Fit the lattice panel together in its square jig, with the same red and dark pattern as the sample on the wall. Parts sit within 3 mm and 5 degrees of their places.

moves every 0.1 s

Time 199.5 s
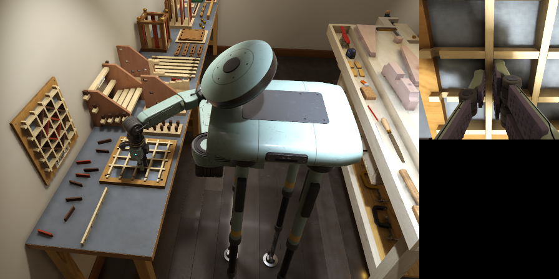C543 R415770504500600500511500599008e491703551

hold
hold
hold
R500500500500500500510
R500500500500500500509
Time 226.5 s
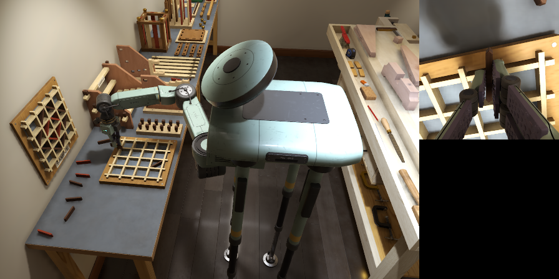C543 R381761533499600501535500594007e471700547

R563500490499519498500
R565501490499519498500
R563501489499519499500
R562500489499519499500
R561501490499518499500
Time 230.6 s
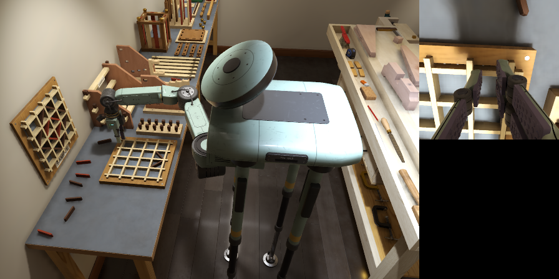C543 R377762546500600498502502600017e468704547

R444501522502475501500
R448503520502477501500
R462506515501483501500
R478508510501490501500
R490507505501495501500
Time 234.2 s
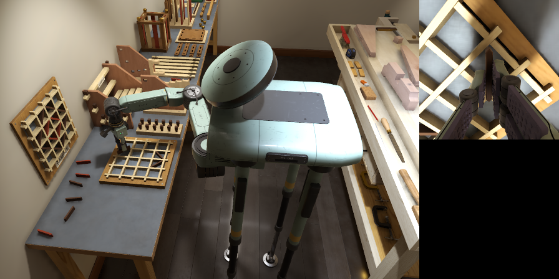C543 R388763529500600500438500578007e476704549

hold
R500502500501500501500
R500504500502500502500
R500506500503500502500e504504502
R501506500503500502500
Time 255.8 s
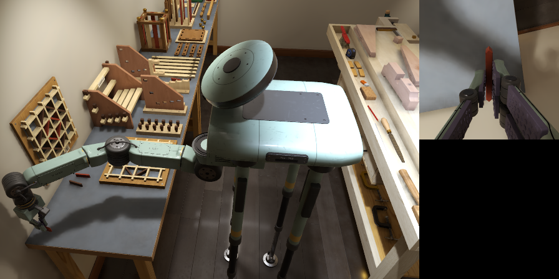C543 R332763422499600500463500407007e406710473

R543490547499530499500
R547497550499533499500
R548501550500534498500e529500568
R548501550500534498500
R548501551500534498500
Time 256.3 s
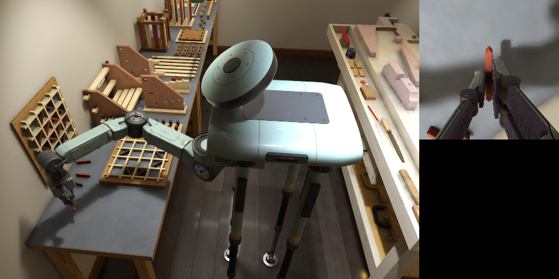C543 R352760444499600500423499437007e420708510

R548500551500534499500
R547500549499533499500
R548501550500534498500
R547501550500534498500
R547501550500534499500
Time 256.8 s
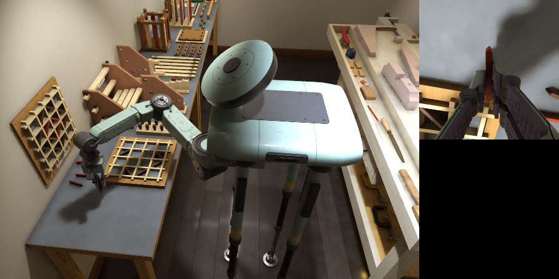C543 R379760472499600500400499497007e444705535

R547500550500534499500
R547500549500534499500
R547500550500534499500
R548501550500534499500e568501520
R544501547500531499500
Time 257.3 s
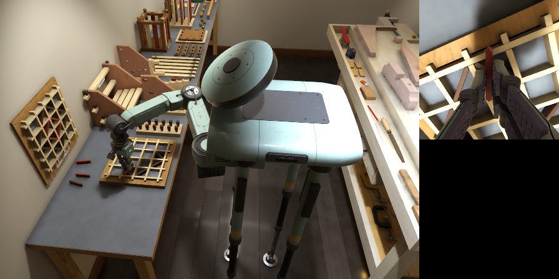C543 R403760498499600500416499554007e478704549

R539502542500528499500
R529505531500521499500
R518508519500513499500
R507507508500506500500
R502503503
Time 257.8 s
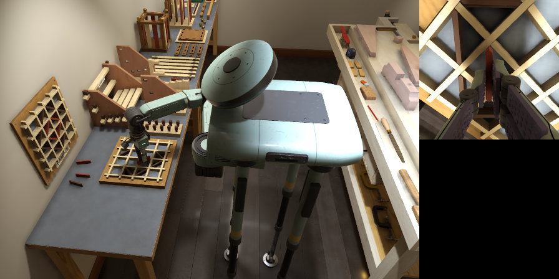C543 R416763511500600500437500578007e497705552

R500501500500500500500
R500500500
hold
R500502500
R500505500
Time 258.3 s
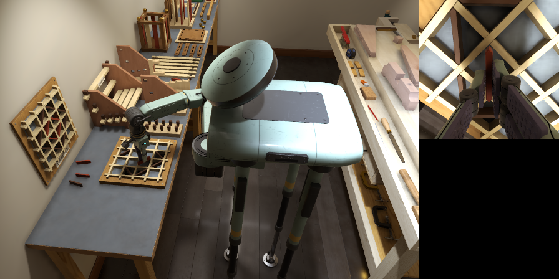C543 R416764511500600500437500578007e497705552

R500506500
R500506500
R500506500
R500506500
R500506500
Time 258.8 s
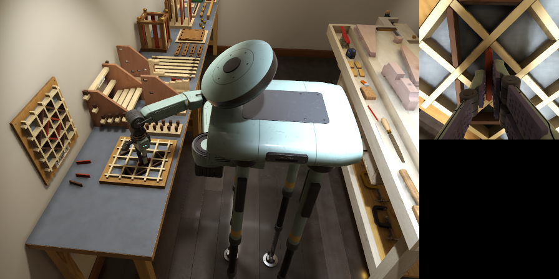C543 R416767511500600500437500578007e497707552

R500506500
R500504500
R500502500
hold
hold
R500500500500500500510
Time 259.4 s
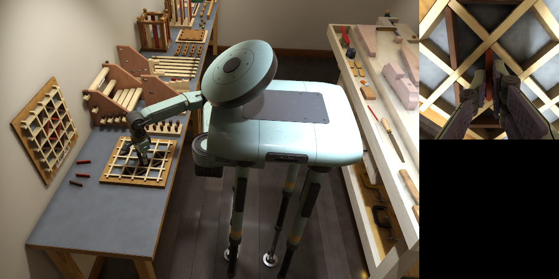C543 R416768511500600500437500578007e497707552

hold
hold
hold
R498499501
R493491499500496501500
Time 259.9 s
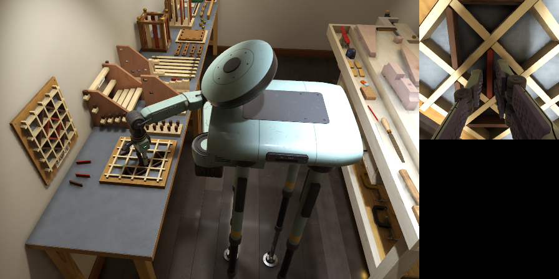C543 R416767511500600500437500578017e497707552

R486483496500489501500
R475485491499479501500
R466493489498472501500
R460499487498468501500
R461500487498468501500
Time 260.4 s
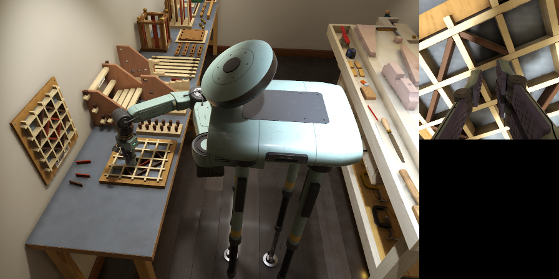C543 R401763506499600497410500544017e483708551

R461500486498468502500
R460500487498468503500
R461500487499469503500
R461500487499468504500
R461500487499468504500
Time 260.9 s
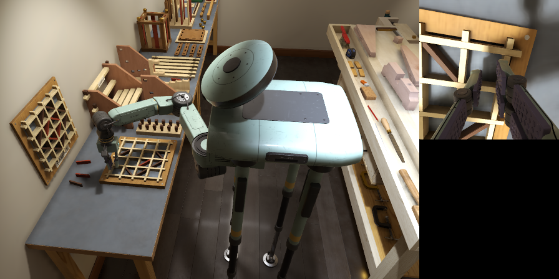C543 R380763500498600493401497489017e463711547

R460500486498467504500
R460500486499468504500
R461500487499469505500
R461499487499468505500
R461499487499468505500
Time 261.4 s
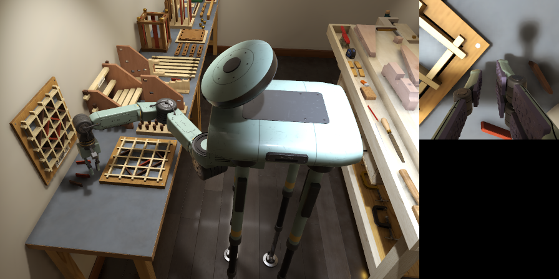C543 R360763493497599489423490437017e446714538

R460500487499468505500
R461501487499469506500
R464502488499471506500
R470503489500475505500
R479506492500483504500
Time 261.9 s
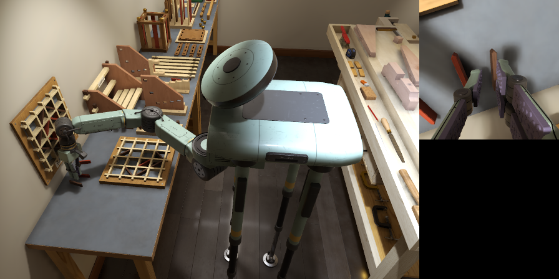C543 R342764486496599485463485408017e431716525

R488508495500491503500
R495506499
hold
R500500500500500500500
hold
hold
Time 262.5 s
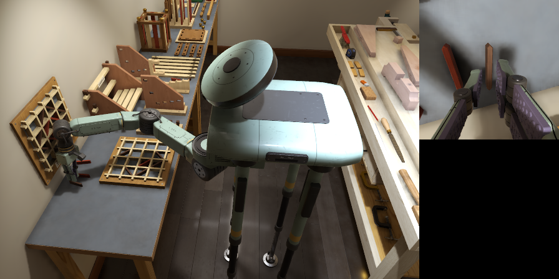C543 R340766486495599485468484407017e428717523

R499509498504500499500
R499516496507500498500
R499519495506500498500
R499515498504500499500
hold
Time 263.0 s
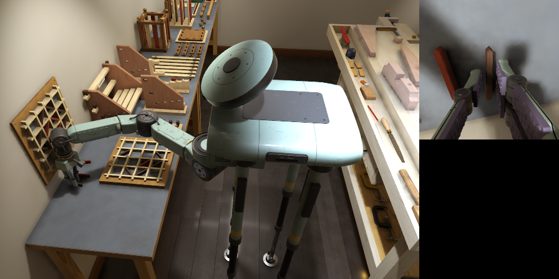C543 R340773484497600493468492406017e426718521

R500503499
hold
R500500500
R500500501500500500483
hold
hold
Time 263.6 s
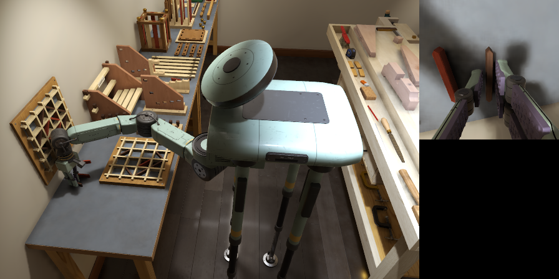C543 R340773484497600493468492406012e426718520

hold
hold
hold
R500497500
R501483501500501500500
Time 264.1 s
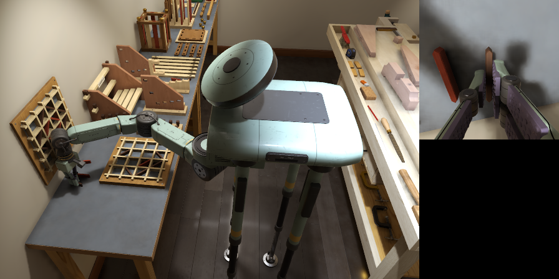C543 R340773484497600493468492406007e426718520

R506469505500502500500
R523468517500508499500
R541478529500514499500
R552490535500518499500
R555497536500519499500
